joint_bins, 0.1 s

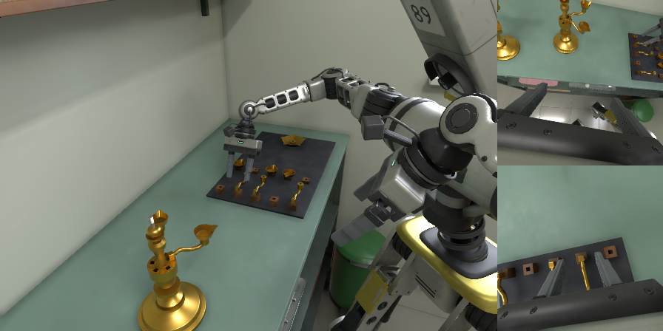R joints 104 106 -117 98 -70 62 -63, 335 -491 81, 33 35 -88, 73 -68 0, 51. L joints 115 46 -77 137 -80 73 -132, 313 47 327, 37 -44 -82, -76 -65 0, 110. Torso joints 417. Base. Camera 593 381 665, -27 -81 -52, -94 34 -3

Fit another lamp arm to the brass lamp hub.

127 128 127 128 128 127 127 57 128 128 128 128 128 128 128 255 128 128 128 128
